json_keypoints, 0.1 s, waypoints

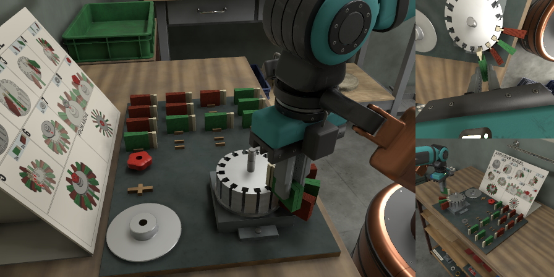R 653 297 121, 0 0 -100, -87 -49 0, 13. Camera 755 647 441, 2 -82 -57, -100 -1 -1
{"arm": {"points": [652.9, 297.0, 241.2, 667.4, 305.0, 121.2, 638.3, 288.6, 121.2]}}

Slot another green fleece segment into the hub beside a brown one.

{"arm": {"points": [653.7, 295.7, 234.7, 662.4, 300.7, 114.7, 644.6, 290.8, 114.7]}}
